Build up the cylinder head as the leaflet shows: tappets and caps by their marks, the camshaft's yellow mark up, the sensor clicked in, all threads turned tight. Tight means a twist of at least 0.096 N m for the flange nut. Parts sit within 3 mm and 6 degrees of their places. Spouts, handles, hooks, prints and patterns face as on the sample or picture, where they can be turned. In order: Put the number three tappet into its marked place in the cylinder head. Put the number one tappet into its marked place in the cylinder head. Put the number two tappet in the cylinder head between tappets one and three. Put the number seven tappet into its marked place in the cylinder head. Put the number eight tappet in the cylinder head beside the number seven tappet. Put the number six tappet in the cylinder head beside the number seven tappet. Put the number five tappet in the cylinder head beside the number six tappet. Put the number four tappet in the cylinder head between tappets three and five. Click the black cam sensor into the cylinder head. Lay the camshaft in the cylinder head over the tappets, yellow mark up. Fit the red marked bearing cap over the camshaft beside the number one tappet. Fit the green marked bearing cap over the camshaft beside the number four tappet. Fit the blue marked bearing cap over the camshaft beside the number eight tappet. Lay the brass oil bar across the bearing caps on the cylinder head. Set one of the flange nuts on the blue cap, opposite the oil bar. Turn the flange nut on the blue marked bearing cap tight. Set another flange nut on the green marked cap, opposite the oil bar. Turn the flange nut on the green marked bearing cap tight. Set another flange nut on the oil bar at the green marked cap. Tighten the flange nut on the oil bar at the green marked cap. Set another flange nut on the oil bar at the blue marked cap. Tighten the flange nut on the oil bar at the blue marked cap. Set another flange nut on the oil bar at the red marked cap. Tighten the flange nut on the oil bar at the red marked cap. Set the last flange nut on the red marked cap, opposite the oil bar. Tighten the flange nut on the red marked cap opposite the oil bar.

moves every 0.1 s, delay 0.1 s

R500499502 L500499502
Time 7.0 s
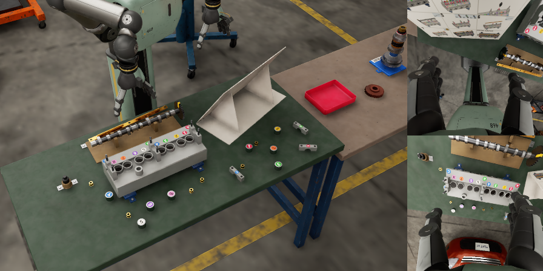C545 R437768558500600500570500571126t500425645i523574647m500574647r477574647e380692607 L508766654501600501430501428126t500576645i523426647m500426647r477426647e530686728

R500497502 L500497502
R500491502e502493499 L500492502e500493499
R500484502e502485499 L500485502e501485498
R500478502e502479499 L499479502e500480498
R499474502e504477501 L499475502e498478499
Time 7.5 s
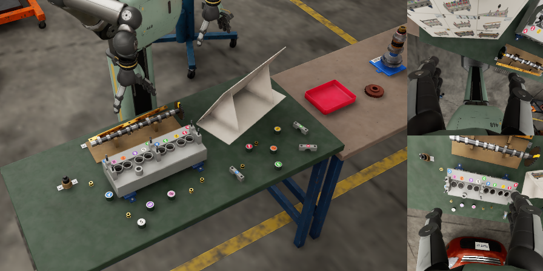C545 R437763558500600500570500571126t500425645i523574647m500574647r477574647e380688607 L509762654501600501430501428126t500576645i523426647m500426647r477426647e530683728

R500474501e504478501 L500475502e498478499
R500476502e503479500 L500477502e499479499
R500478502e503480499 L500479501e500480498
R500480502e502480499 L500480501e500481498
R500480501e502481499 L500480502e501481498
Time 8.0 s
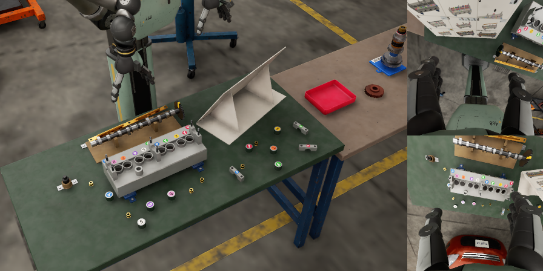C545 R437751558500600500570500571126t500425645i523574647m500574647r477574647e380676608 L508749654501600501430501428126t500576645i523426647m500426647r477426647e529671728

R500479502e502480499 L500480502e500480499
R500479502e502480499 L500480502e501480499
R500479502e502480499 L500480502e501480498
R500480502e502481498 L500481502e501481498
R500484502e501482497 L500485502e502482498
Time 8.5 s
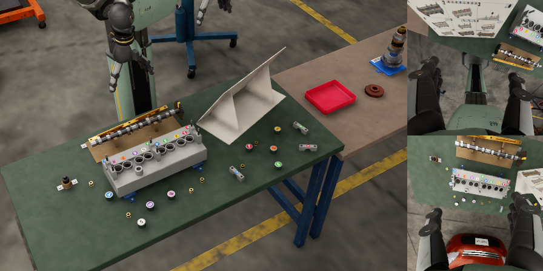C545 R437740558500600500570500571126t500425645i523574647m500574647r477574647e380665608 L508738654501600501430501428126t500576645i523426647m500426647r477426647e529660728

R500492502e501489497 L500491502e503489498
hold
hold
hold
hold
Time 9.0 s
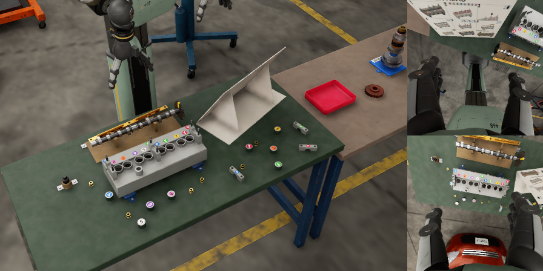C545 R437737558499600501570500571126t500425645i523574647m500574647r477574647e380660607 L508735654501600501430501428126t500576645i523426647m500426647r477426647e530655727

hold
B503500500
B510500500
B519500500
B528500500
B536500500
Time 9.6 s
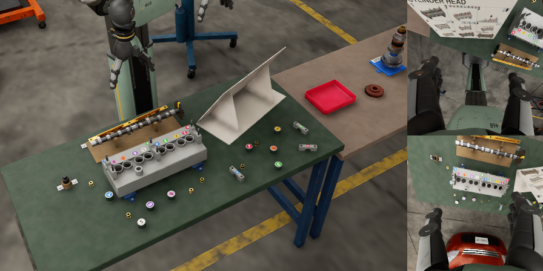C545 R439736556500600500570500571126t500425645i523574647m500574647r477574647e383660604 L510735652501600500430501428126t500576645i523426647m500426647r477426647e533655724

L503501499 B543500500
B548501500
B551501500
B551500500
B551500500
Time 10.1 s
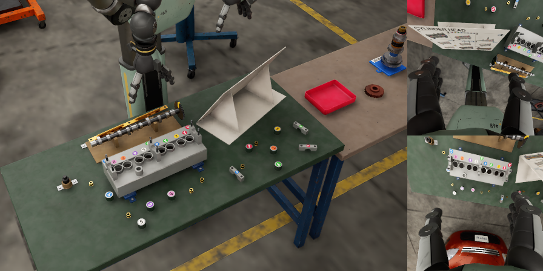C545 R457737538499600501570500571126t500425645i523574647m500574647r477574647e400660588 L529735634501600501430501428126t500576645i523426647m500426647r477426647e550655708

B548500500
B544501500
B538500501
B530500501
R498497504 B521500500
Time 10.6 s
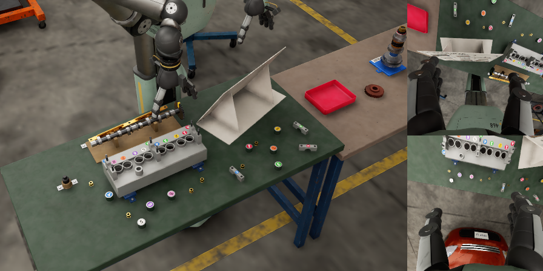C545 R475737520499600501570500571126t500425645i523574647m500574647r477574647e418660570 L547735617501600501430501428126t500576645i523426647m500426647r477426647e568655691

B512500499
hold
hold
hold
hold
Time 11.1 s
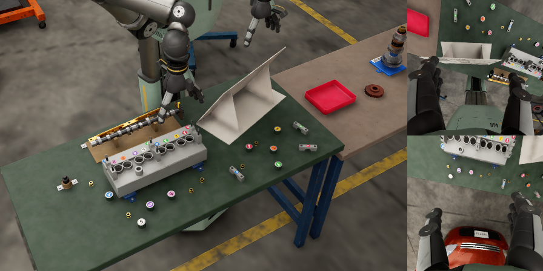C545 R479737517500600500570500571126t500425645i523574647m500574647r477574647e421660566 L551735613501600501430501428126t500576645i523426647m500426647r477426647e572655687

hold
hold
hold
hold
hold
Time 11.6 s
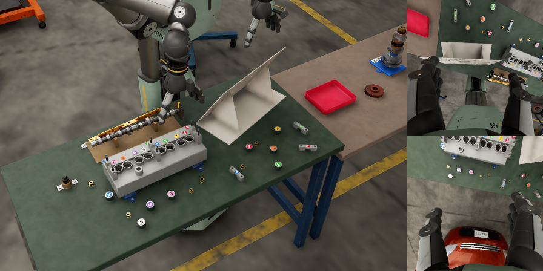C545 R480737516499600501570500571126t500425645i523574647m500574647r477574647e422660566 L551735612501600501430501428126t500576645i523426647m500426647r477426647e573655686

Ri500501499r500501499 L499499503
Ri500508497r500508497
Ri500517492r500517492
Ri500524486r500524486 L501500501
Ri500519487r500519487
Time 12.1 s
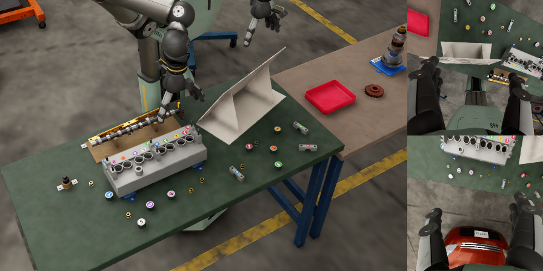C545 R479737516500600500570500571126t500425645i523581644m500574647r477581644e422660566 L551735613501600501430501428126t500576645i523426647m500426647r477426647e573655686

R500499502i500514489r500514489
hold
hold
hold
hold
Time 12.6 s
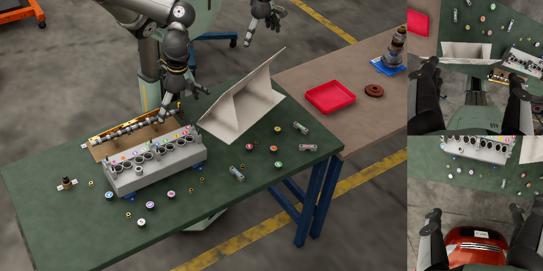C545 R479737516500600500570500571126t500424645i523603629m500574647r477603629e422660566 L551735613501600501430501428126t500576645i523426647m500426647r477426647e573655686

R499498502
R497498501500501499500
R495497500500503498500
R494496500500504497500
R492495500500504497500
R490494499500505496500e489501503
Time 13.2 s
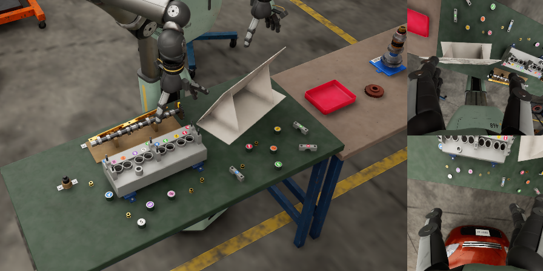C545 R477736516503600501573497568126t500424645i523603629m500574647r477603629e419661566 L551735613501600501430501428126t500576645i523426647m500426647r477426647e573655686

R489494499500506495500e485502504
R488494499500507495500e483505503
R486495499500508494500e481507503
R486495498501508493500e478509503
R486495499501508492500e477511502
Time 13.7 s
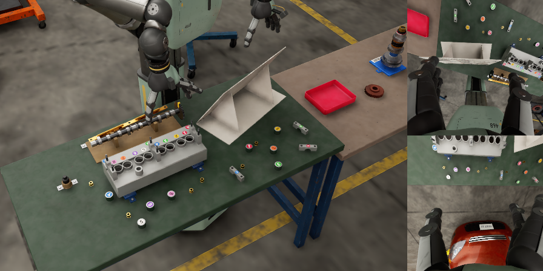C545 R471734514513599500581489558126t500424645i523603629m500574647r477603629e409663568 L551735613501600501430501428126t500576645i523426647m500426647r477426647e573655686

R486496499502509491500e475513503
R487497500503509490500e475515503
R488499501503509490500e475518502
R490500502504509490500e475521501
R493501503504509489500e476524500
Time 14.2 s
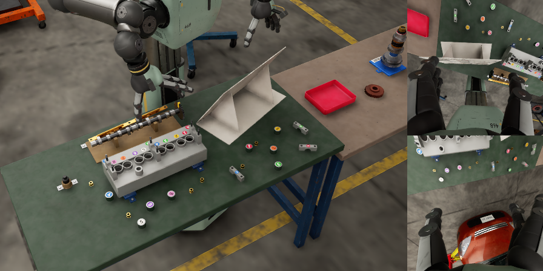C545 R464733513531595501586471543126t500424645i523603629m500574647r477603629e394672570 L551735613501600501430501428126t500576645i523426647m500426647r477426647e573655686

R496502503505508488500e476527499
R499503504506507488500e479528498
R503504505507507488500e482531496
R507506506508507488500e484534494
R510508506509506488500e488533493
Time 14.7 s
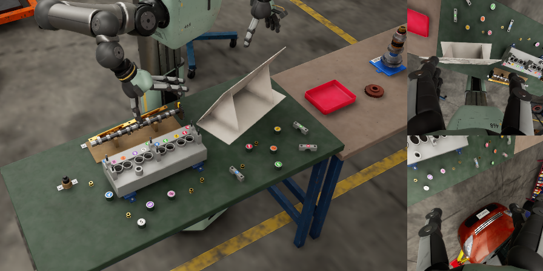C545 R464735514552585505582448525126t500424645i523603629m500574647r477603629e382687570 L551735613501600501430501428126t500576645i523426647m500426647r477426647e573655686

R512510507510506489500e492535491
R515514508512506491500e496536488
R519518508514506493500e501535485
R523522509516506495500e506536482
R527525512517506497500e510533482
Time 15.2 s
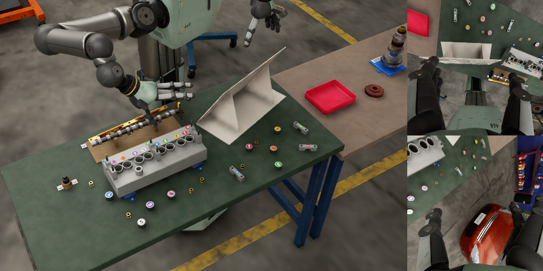C545 R473743518568572516573431502126t500424645i523603629m500574647r477603629e378706565 L551735613501600501430501428126t500576645i523426647m500426647r477426647e573655686

R530526514518505499500e514531480
R533525517518504501500e519528479
R535524520517503503500e522525478
R537523523516502506500e527522478
R538520524514501507500e529514479
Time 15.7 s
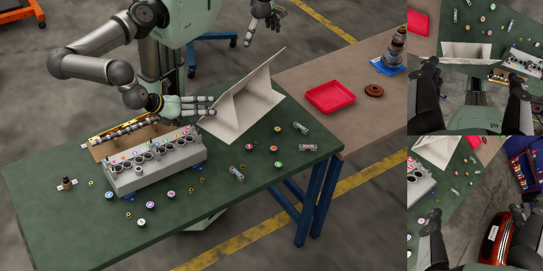C545 R491757526568565534573437474126t500424645i523603629m500574647r477603629e386722554 L551735613501600501430501428126t500576645i523426647m500426647r477426647e573655686

R538516525512500508500e531506479
R536514527511500511500e536503481
R534513528509500512500e536498481
R530512526506501513500e535494485
R526510524504501513500e534491486
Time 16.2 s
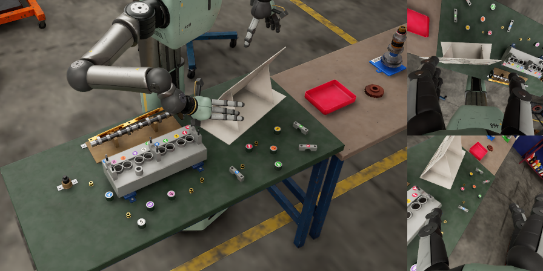C545 R511766539556568547583459462126t500424645i523603629m500574647r477603629e403726543 L551735613501600501430501428126t500576645i523426647m500426647r477426647e573655686

R522508522502501514500e535485488
R518507519500502514500e533480491
R515507515498503515500e532478493 Le499501498
R511507512496504515500e530477495
R508505508494505514500e527475498
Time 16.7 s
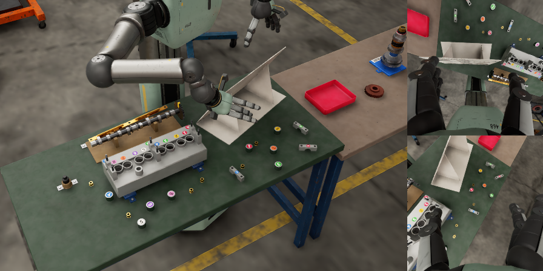C545 R521772548537581546589484458126t500424645i523603629m500574647r477603629e421717537 L551735613501600501430501428126t500576645i523426647m500426647r477426647e573655686

R505503504494505513500e526470501
R501503501493506513500e524471503
R499501497492507512500e522473504
R497500494491507511500e520473506
R496499492491508511500e518473507
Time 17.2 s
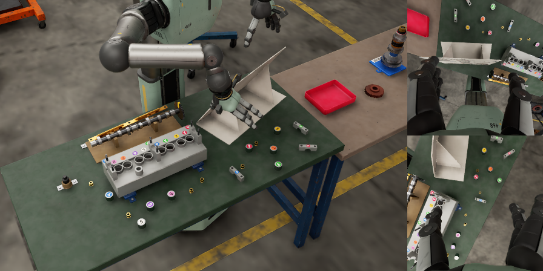C545 R522774547520593531586499448126t500424645i523603629m500574647r477603629e433702537 L551735613501600501430501428126t500576645i523426647m500426647r477426647e572655686

R494497491491508510500e515475508
R494495489491508508500e513476509
R493495489491508507500e511478509
R492494489492507506500e510480509
R492493489492506505500e509482509
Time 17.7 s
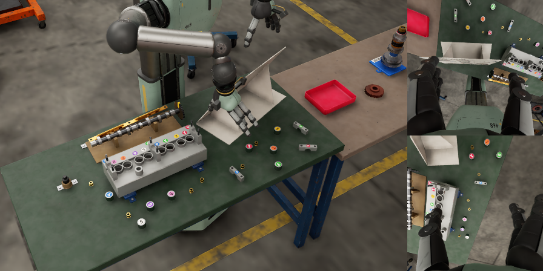C545 R518772540507599513576503435126t500424645i523603629m500574647r477603629e440689542 L551735613501600501430501428126t500576645i523426647m500426647r477426647e572655686

R493493490493506504500e508485508
R494494492494505504500e507487507
R495495493495504503500e507489506
R496495494496504502500e505492505
R497496497497503502500e505495503
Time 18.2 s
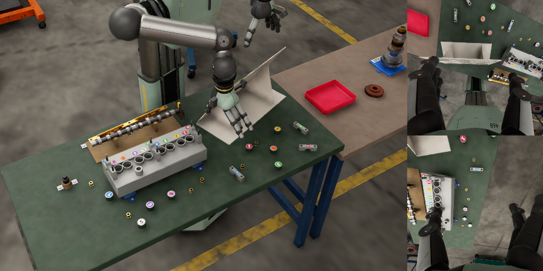C545 R515769534501600502569501428126t500424645i523603629m500574647r477603629e442681546 L551735613501600501430501428126t500576645i523426647m500426647r477426647e572655686

R498497499e504497502
hold
hold
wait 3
R499499503
hold
